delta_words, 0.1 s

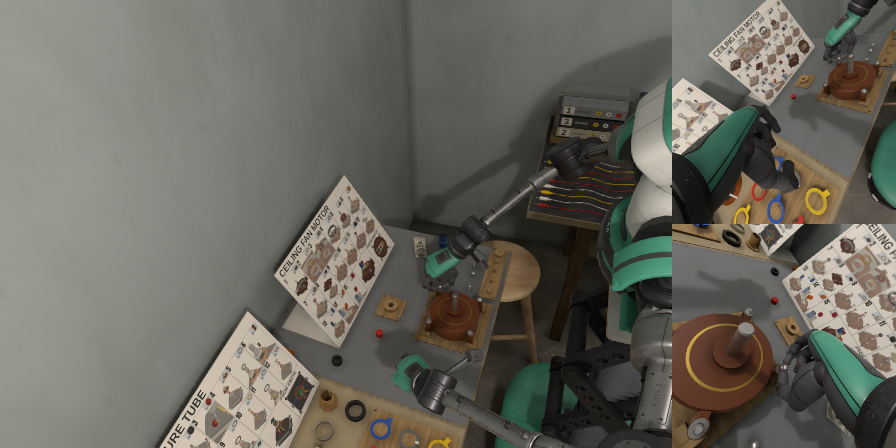R 141 1177 898, 2 100 -1, -99 2 -15, 1, tips 17 36 106, 18 60 108, 6 43 66, -10 40 59, -21 40 54. L 54 1047 540, 16 98 8, 52 -1 -85, 31, tips 16 -15 107, 16 -78 108, 6 -44 75, -10 -40 66, -22 -39 59. Base. Camera 1235, -9 70 71, 99 13 0

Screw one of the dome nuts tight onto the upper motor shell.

R right 1 up 1 near 1 tipaway 1 cw 27 close 1t501511494i502490494m500500498r500501498l500500499 L near 1 open 1t500500501i500500501m499500500r500500500l500500500 B500500500
